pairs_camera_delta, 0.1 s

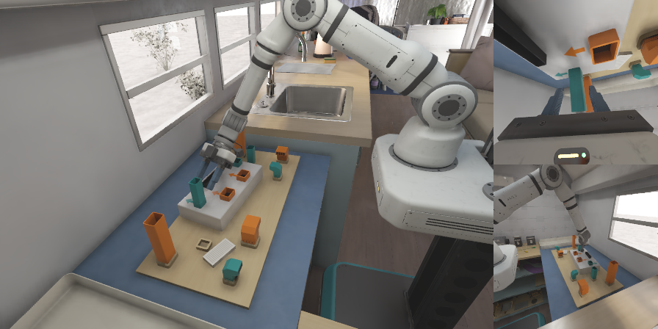R -134 58 825, -43 90 -11, 76 29 -58, 51. Camera 628, -6 -83 -55

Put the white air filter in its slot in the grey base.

position x=+12 y=-8 z=+3 rotation rx=+2.6 ry=+9.2 rz=+3.0
